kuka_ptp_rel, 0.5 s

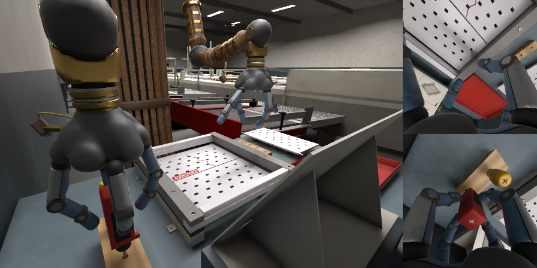R joints 11 32 -10 52 5 -85 -93, 761 -310 187, -1 0 -100, 0 100 0, 58, tips 0 -39 179, 39 0 179, 0 39 179, -39 0 179. L joints 5 9 -12 93 2 -102 7, 610 191 238, 0 0 -100, -100 0 0, 54, tips 0 37 179, 146 0 157, 0 -37 179, -146 0 158. Torso joints 731. Base. Camera 1063 -339 420, -78 53 -33, 56 83 0

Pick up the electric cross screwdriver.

R: PTP_REL {A1 -0.10, A2 0.25, A3 -0.01, A4 -1.43, A5 0.06, A6 1.17, A7 -0.03}
R: GRIP(57.6)
